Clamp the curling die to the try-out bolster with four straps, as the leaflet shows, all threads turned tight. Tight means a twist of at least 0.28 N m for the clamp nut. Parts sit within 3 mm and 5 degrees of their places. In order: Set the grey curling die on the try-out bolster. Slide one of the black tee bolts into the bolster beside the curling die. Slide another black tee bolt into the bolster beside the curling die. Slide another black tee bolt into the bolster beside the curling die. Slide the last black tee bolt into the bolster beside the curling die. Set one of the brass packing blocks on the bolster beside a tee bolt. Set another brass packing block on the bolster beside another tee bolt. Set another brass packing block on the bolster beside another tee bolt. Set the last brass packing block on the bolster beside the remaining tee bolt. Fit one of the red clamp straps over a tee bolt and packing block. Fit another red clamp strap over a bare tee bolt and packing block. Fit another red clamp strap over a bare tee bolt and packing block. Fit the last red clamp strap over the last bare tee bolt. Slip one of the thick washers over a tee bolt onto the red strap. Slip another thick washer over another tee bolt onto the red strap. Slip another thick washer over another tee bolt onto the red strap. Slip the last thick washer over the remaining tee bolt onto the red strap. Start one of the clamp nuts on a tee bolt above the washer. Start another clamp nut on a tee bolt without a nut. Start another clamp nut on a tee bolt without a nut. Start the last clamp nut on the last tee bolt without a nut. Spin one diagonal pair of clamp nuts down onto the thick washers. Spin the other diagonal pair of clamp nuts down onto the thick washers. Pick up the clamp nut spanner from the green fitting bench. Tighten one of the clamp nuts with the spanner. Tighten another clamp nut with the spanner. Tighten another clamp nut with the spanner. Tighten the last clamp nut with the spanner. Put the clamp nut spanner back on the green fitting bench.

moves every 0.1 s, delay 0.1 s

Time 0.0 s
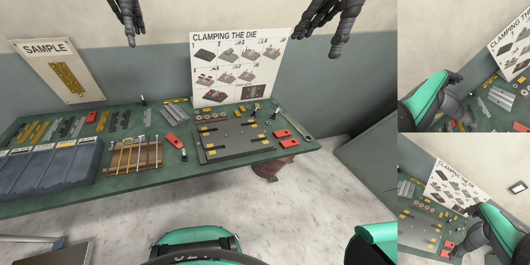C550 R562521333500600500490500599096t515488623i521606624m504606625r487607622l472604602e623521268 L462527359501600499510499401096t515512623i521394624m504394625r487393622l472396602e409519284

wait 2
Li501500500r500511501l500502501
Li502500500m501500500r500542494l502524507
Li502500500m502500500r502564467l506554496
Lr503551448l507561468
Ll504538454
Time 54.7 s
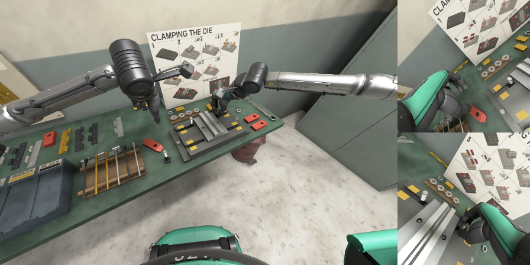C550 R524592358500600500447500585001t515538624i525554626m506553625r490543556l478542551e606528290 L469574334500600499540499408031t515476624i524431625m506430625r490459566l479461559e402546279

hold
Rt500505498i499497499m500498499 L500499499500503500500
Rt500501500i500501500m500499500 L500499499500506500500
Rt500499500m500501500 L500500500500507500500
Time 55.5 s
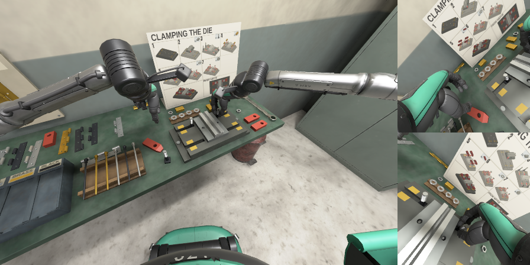C550 R523591358500600500447500585007t515535625i524557626m506557626r490543556l478542551e606528290 L469574334500600499527499404031t515476624i524431625m506430625r490459566l479461559e399546277

R503479504500505500500t500489500i500513500m500515500r500499504
R507480511500512500500t500491500i499510500m500511500r500498507l501498506 L500500500
R510484519500521500500t500496500m500505500l500499503
R514492529500532500500r500500503l500500503
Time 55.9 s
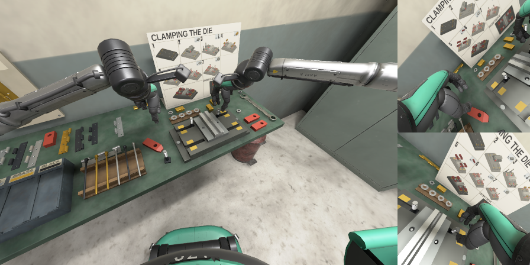C550 R525583361500600500458500591030t515525625i524569626m506570626r490541562l478540556e606525290 L470574334500600499525499403031t515476624i524431625m506430625r490459566l479461559e399546276

R518497536500539499500r500500502l500500502e477491516
R520502539500543499500r500500502
R519503538500542499500
R516506531500535500500r500500502l501500501
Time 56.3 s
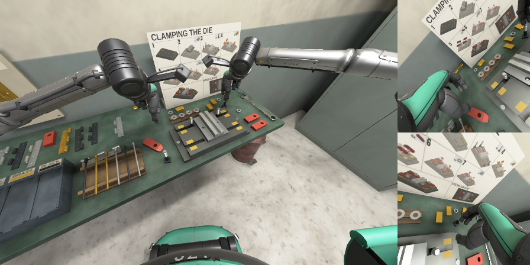C550 R533582376500600500513500599030t515524625i524570626m506570626r490541565l478540558e598522296 L470574333500600499525499403031t515476624i524431625m506430625r490459566l479461559e399546276

R512507523501526499500
R507508513501516499500
R503506505500507499500l500499501
R502504501500502500500r500499500
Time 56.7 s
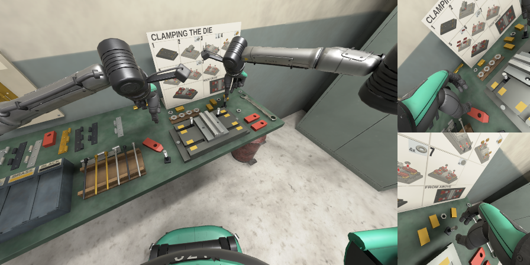C550 R537584385500600500545500590030t515524625i524570626m506570626r490541566l479540559e587524302 L470574333500600499525499403031t515476624i524431625m506430625r490459566l479461559e399546276

hold
hold
hold
R499503500500501500500t500506500i500494500m500495500
R498508501500502500500
